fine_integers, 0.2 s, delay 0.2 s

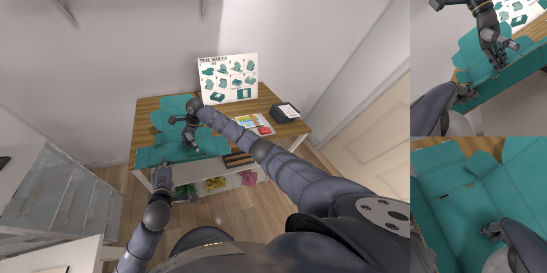R 513 -48 872, -58 -10 -81, 72 41 -56, 96, tips 15 -13 123, 21 106 124, 3 108 124, -13 107 122, -28 104 102. L 392 62 855, 35 -7 -93, -94 -2 -35, 96, tips 15 12 123, 21 -107 124, 6 -108 125, -12 -108 121, -28 -104 102. Base. Head -14 50. Camera 119 -19 1423, 63 -16 -76, -24 -97 0
51304,-4828,87186,-13835,-22239,5612,9600,1515,-1258,12289,2106,10590,12415,306,10847,12429,-1274,10736,12174,-2814,10439,10221,39204,6205,85523,-20549,20482,-4491,9600,1502,1231,12298,2136,-10671,12375,583,-10845,12525,-1186,-10842,12091,-2815,-10440,10220,0,0,0,-2440,8719

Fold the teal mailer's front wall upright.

50661,-5281,85310,-13685,-22097,5553,9600,1492,-1200,12307,2112,10562,12425,504,12051,12330,-1498,11324,11970,-2816,10434,10224,41050,7004,86688,-21166,22567,-3775,9600,1503,1198,12309,2126,-10618,12400,620,-11289,12359,-1280,-10751,12125,-2815,-10437,10222,9,0,3,-2433,8717
